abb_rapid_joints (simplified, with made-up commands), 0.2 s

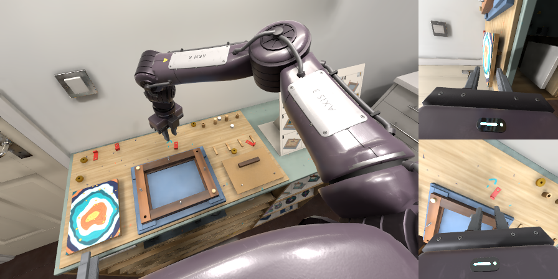R joints 102 8 -116 68 -69 18 122, 579 -36 123, 5 3 -100, 50 -86 0, 26. L joints -30 61 -69 119 84 8 -56, 277 266 51, 99 1 -16, -16 0 -99, 36. Torso joints 817. Base. Camera 126 -25 632, 58 -22 -78, -35 -94 0
T_ROB_R: MoveAbsJ [101.8,7.7,-115.6,67.9,-68.7,18.0,121.5], v10, fine, tool0;
T_ROB_R: g_MoveTo 26.0;
T_ROB_L: MoveAbsJ [-30.1,61.2,-69.3,118.7,83.8,7.7,-56.2], v10, fine, tool0;
T_ROB_L: g_MoveTo 35.6;
Set_torso [817.3];
Set_base [0.0,0.0,0.0];

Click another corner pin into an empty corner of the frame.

T_ROB_R: MoveAbsJ [103.2,14.0,-119.2,68.6,-65.6,19.0,116.4], v400, fine, tool0;
